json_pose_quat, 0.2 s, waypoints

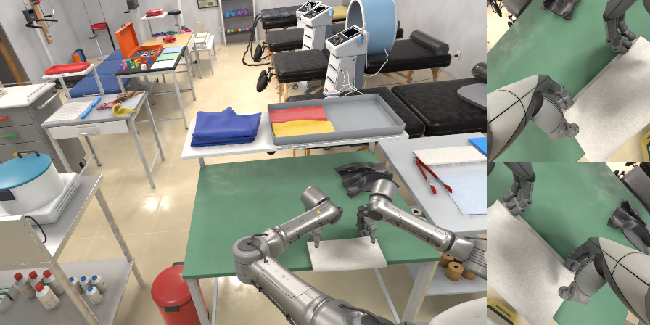R 657 -20 49, -41 -5 -91, 90 12 -41, 41, tips 14 21 134, 25 80 135, 7 79 135, -11 79 131. L 667 177 50, -40 9 -91, -89 20 41, 41, tips 14 -22 134, 25 -79 135, 6 -78 135, -11 -79 131. Base. Camera -148 423 1028, 82 0 -57, -7 -99 -10
{"right": {"position": [0.657, -0.020, 0.049], "rotation": [0.140, -0.644, -0.735, 0.157], "gripper": 0.041, "thumb": [0.014, 0.021, 0.134], "index": [0.025, 0.080, 0.135], "middle": [0.007, 0.079, 0.135], "ring": [-0.011, 0.079, 0.131]}, "left": {"position": [0.667, 0.177, 0.050], "rotation": [0.130, 0.609, -0.765, -0.163], "gripper": 0.041, "thumb": [0.014, -0.022, 0.134], "index": [0.025, -0.079, 0.135], "middle": [0.006, -0.078, 0.135], "ring": [-0.011, -0.079, 0.131]}, "base": [0.000, 0.000, 0.000]}

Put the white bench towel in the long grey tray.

{"right": {"position": [0.660, -0.020, 0.049], "rotation": [0.135, -0.645, -0.737, 0.150], "thumb": [0.013, 0.023, 0.134], "index": [0.024, 0.079, 0.136], "middle": [0.007, 0.080, 0.135]}, "left": {"position": [0.670, 0.177, 0.050], "rotation": [0.126, 0.610, -0.767, -0.155], "thumb": [0.014, -0.023, 0.134], "index": [0.025, -0.078, 0.135], "middle": [0.006, -0.079, 0.135]}, "base": [-0.001, 0.000, 0.000]}
